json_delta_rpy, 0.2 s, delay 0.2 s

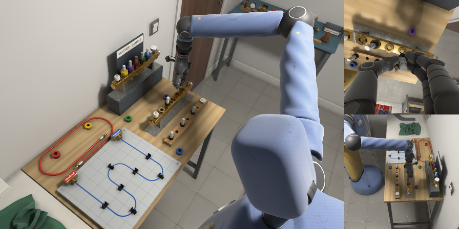R 782 -489 187, 0 0 -100, 45 -89 0, 13, tips 0 -18 176, 15 18 177, -15 17 178. Camera 85 301 1118, 45 -49 -75, -67 -74 9

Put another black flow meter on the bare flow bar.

{"arm": {"position": {"x": -0.9, "y": 0.5, "z": -4.8}, "rotation": {"roll": -0.3, "pitch": -0.5, "yaw": 0.1}, "grip": 0.00}}
